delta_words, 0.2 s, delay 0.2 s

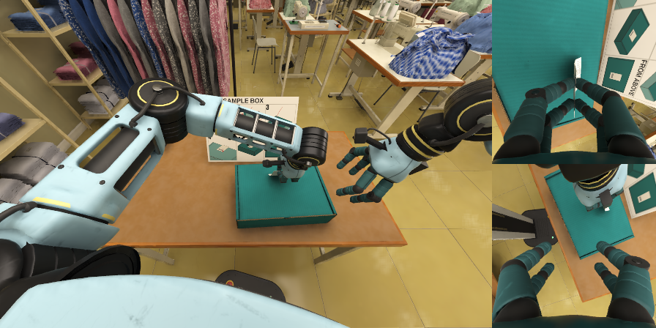R 245 335 212, -29 95 10, 34 0 94, 63, tips 18 -40 131, 19 40 131, -19 41 131, -19 -40 131. L 133 463 330, -3 93 37, -6 -37 93, 0, tips 18 7 131, 19 -5 130, -19 -6 131, -19 7 131. Base. Head 14 52. Camera 644, 0 79 62, 100 0 0

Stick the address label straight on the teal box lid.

R right 0 open 1t500500500i500500500m500500500 L right 1 down 17 near 16 tipnear 11 tipright 1t500495498i500508496m500507497r500491496 B500500500
